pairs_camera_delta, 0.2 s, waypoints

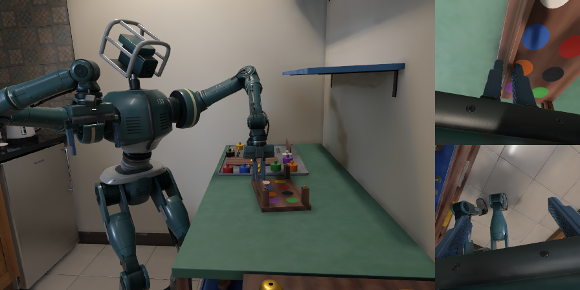R -343 5 844, 5 97 22, -80 17 -58, 110. L 158 122 1117, 5 100 0, 100 -5 0, 15. Base. Camera 443, -5 -97 -22

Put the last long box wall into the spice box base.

R: position x=+0 y=+0 z=+0 | L: position x=+1 y=-24 z=+1 rotation rx=-0.1 ry=-1.5 rz=-0.3 | base forward=+0 left=+0 turn_left=+0.0
